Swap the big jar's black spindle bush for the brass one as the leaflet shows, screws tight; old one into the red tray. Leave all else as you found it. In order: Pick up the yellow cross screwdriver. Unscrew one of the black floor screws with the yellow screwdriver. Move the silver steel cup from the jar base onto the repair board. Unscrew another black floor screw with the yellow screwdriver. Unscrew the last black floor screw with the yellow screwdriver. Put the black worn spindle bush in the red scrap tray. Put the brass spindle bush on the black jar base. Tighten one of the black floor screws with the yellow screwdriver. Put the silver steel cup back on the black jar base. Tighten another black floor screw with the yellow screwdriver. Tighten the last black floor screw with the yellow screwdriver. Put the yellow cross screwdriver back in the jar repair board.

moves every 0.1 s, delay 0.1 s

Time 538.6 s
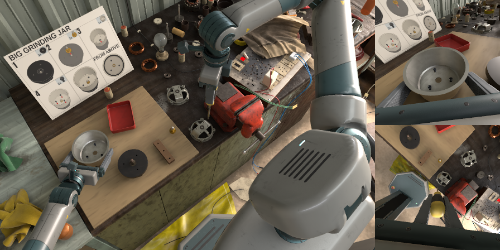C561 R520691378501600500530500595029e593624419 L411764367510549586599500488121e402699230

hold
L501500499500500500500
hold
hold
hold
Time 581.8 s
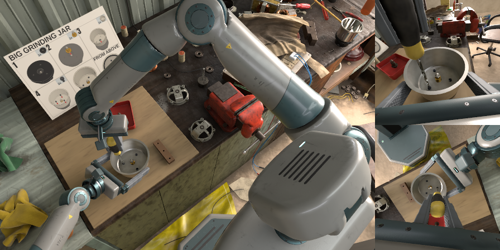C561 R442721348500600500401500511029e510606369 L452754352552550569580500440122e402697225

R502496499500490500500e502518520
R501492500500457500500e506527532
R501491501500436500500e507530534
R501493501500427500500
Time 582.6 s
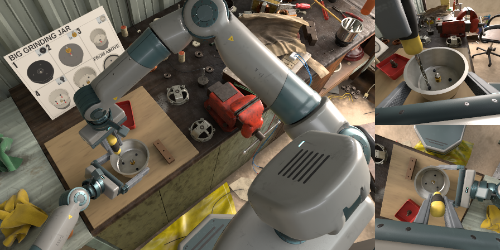C561 R442719348499600500452500412029e513619384 L452754352552550569580500440121e402697224

R501499499500423500500e501522512
R501499500500424500500
R501499499500425501500
R501499500500426501500
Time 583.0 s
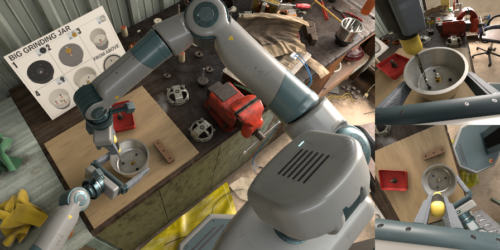C561 R442719348499600500537500407029e514626388 L452754352552550569580500440121e402697224

R502499500500426500500e500518507
R502499500500426500500
R502499500500426500500
R502499499500426500500
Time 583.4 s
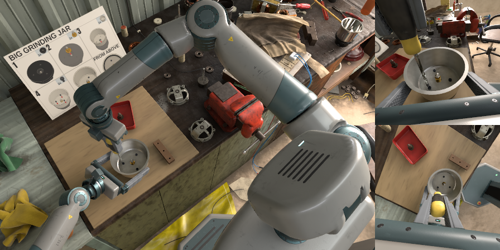C561 R442719348500600499597500477029e514632391 L452754352552550569580500440121e402697224

R502499500500426500500
R502499500500426501500e498513502
R502499500500426501500
R502499500500426501500
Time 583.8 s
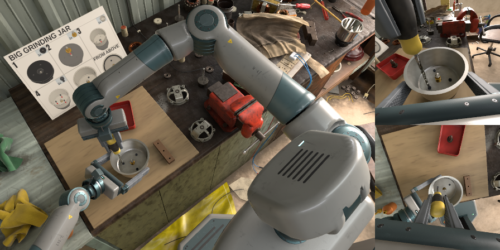C561 R442719348500600498587501548029e514636392 L452754352552550569580500440121e402697224

R502500500500426500500
R502502500501425500500
R501505500501432500500
R501506500500454500500
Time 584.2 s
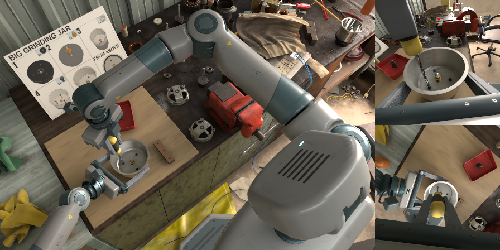C561 R442721348501600499514500599029e514641392 L452754352552550569580500440121e402697224

R501507500500476500500
hold
hold
hold
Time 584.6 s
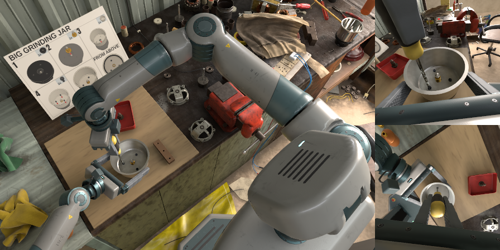C561 R442721348501600500501500600029e513643392 L452754352552550569580500440121e402697224

hold
R502502500500524500500e501497500
R501502500500548500500
R501502500500566500500
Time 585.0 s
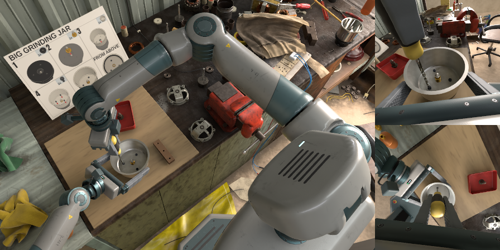C561 R442721348501600500522500598029e513641392 L452754352552550569580500440121e402697224

R501502499500573500500
R501502499500575501500e500491498
R501502499500576501500
R500502500500575501500
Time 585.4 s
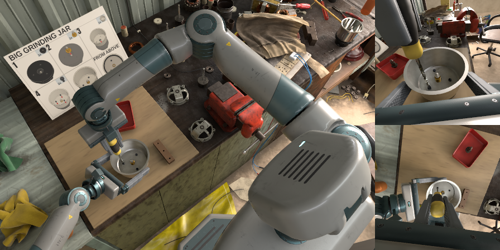C561 R442721348501600499587500550029e514638392 L452754352552550569580500440122e402697224

R500502500500575501500
R500502500500575501500e499489496
R500502500500576501500
R500502500500576501500
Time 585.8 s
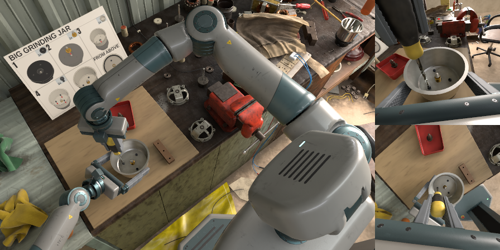C561 R442722348500600499595499468029e513634390 L452754352552550569580500440121e402697225

R500502500500576501500e500486495
R501502500500575501500
R501502500500575501500
R501502500501575501500
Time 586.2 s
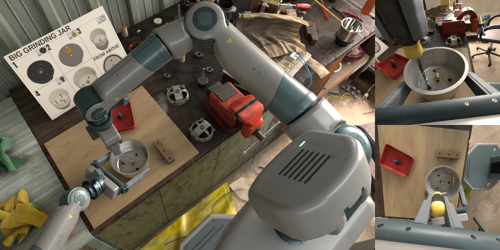C561 R442722348500600500538500408029e513629388 L452754352552550569580500440121e402697225

R501502501501576501500e497484490
R501502501501576501500
R501502501500577501500e496482487
R501502501500578500500
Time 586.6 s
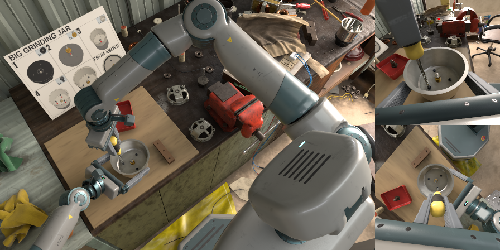C561 R442722348500600500445500416029e512623385 L452754352552550569580500440121e402697225

R501502501500579500500
R501502500501579500500
R502502499501579500500e494479479
R502502500501572500500
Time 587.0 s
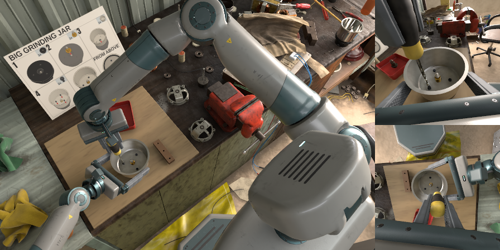C561 R442722348501600501402501479029e511616380 L452754352552550569580500440121e402697225

R502500500500550500500
R501498500500519500500
R501495500500481501500
R501492500500450501500
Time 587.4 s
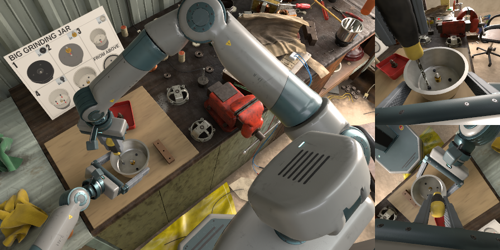C561 R442721348501600501400501504029e511613377 L452754352552550569580500440121e402697225

R501492500500432501500
R501494501500425501500
R501498500500423500500
R501498500500423501500e502522515
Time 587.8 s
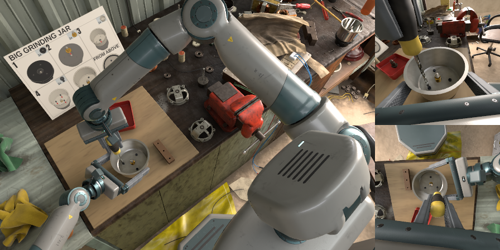C561 R442720348500600501423500436029e513619383 L452754352552550569580500440121e402697224

R501499499500424500500
R502499499500425501500
R502499500500426501500
R502499500500426501500
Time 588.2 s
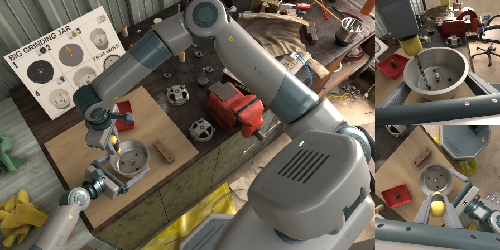C561 R442720348499600500499500400029e514626388 L452754352552550569580500440121e402697225

R501499500500426500500e500520508
R501499500500426500500
R501499500500426500500
R502499499500425500500e499516504
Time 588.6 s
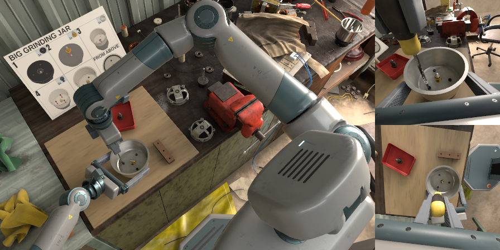C561 R442720348499600499574500433029e514632390 L452754352552550569580500440121e402697224

R502499500500425500500
R502499499500425501500
R502499500500426501500
R502500500500426501500e498513502
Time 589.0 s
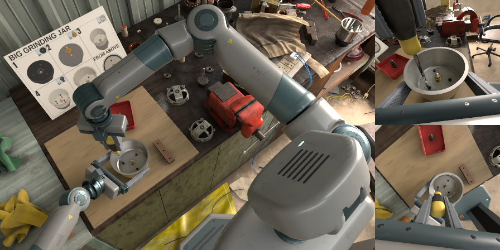C561 R442720348500600498599501513029e514636392 L452754352552550569580500440121e402697224

R502499500500426500500
R502499500501426500500
R502501500501426500500
R502502500501426501500
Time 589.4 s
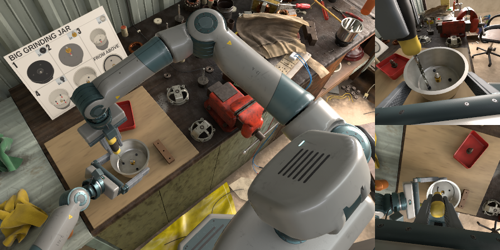C561 R442720348501600499556500583029e514640392 L452754352552550569580500440121e402697224

R502505500500436500500
R502506500500458500500
R501506500500491500500
R501503500500526500500e500497499
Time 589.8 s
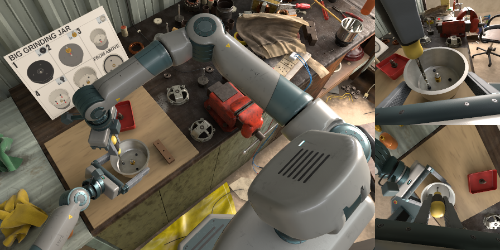C561 R442721348501600500506500600029e513643393 L452754352552550569580500440121e402697224

R501503499500553501500
R501502499500567500500
R501502499500573500500
R501502500500575500500
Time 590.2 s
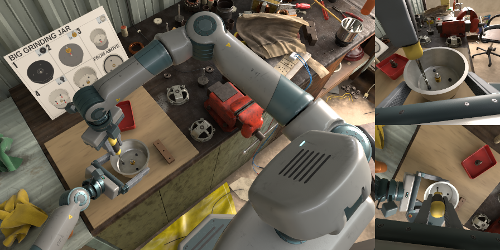C561 R442722348501600500565500576029e513641392 L452754352552550569580500440121e402697225

R501502500500575501500
R501502500500575501500e500491498
R500502500500575501500
R500502500500576501500
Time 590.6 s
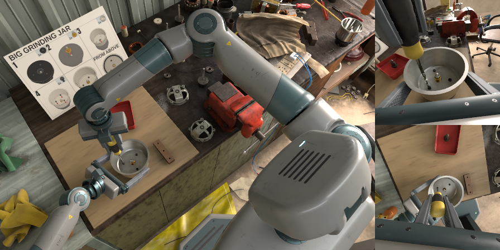C561 R442722348500600499600500501029e514637392 L452754352552550569580500440121e402697225

R500502500500576501500
R500502500500576501500e499487495
R500502500500575501500
R501502500501575501500
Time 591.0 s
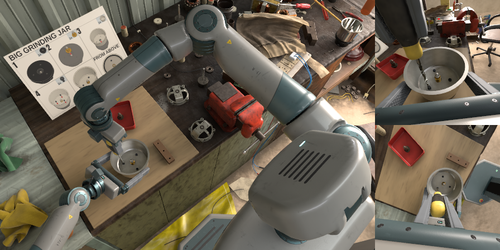C561 R442722348500600499566499425029e513633390 L452754352552550569580500440121e402697225

R501502500501575501500
R501502501501576501500
R501502501500576501500e498485492
R501502501500576501500
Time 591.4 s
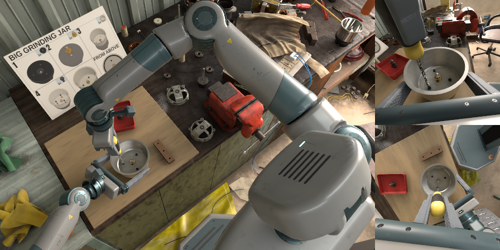C561 R442722348500600500488500401029e513628388 L452754352552550569580500440121e402697225

R501502500501577501500
R501502500501578500500
R501502500501579500500e495482485
R501502501500580500500
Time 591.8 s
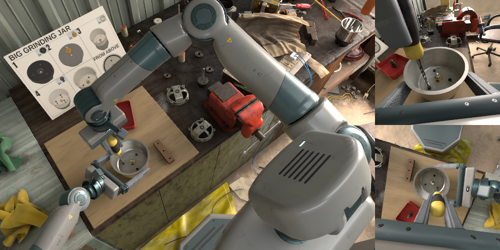C561 R442722348500600501410501456029e512622384 L452754352552550569580500440121e402697225

R502502500500579501500
R502502500500564501500
R502502500501540500500
hold
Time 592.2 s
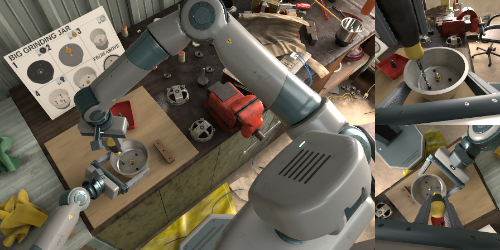C561 R442722348501600501402500519029e511616380 L452754352552550569580500440121e402697225

R501502500
hold
R502502500500501501500
hold
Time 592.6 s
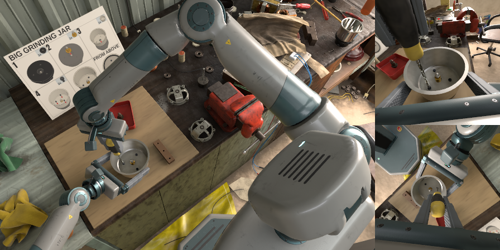C561 R442722348501600501403500522029e511616379 L452754352552550569580500440121e402697225

hold
hold
R501496500500475500500
R501492500500451500500
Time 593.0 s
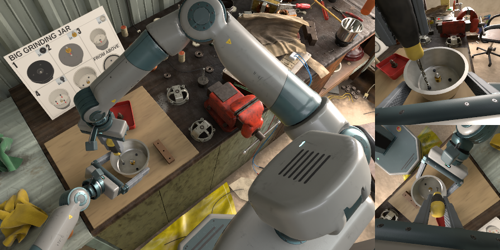C561 R442722348501600501400500509029e511616379 L452754352552550569580500440121e402697225

R501491500500431500500
R501493500499425500500e504519515
R501497500500423500500e503520514
R501498500500423501500
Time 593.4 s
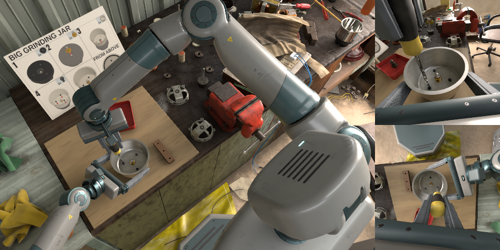C561 R442720348500600501427501431029e513621384 L452754352552550569580500440121e402697224

R501499500500424501500
R501499500500424501500
R501499500500425500500
R501499499500425500500e500518507
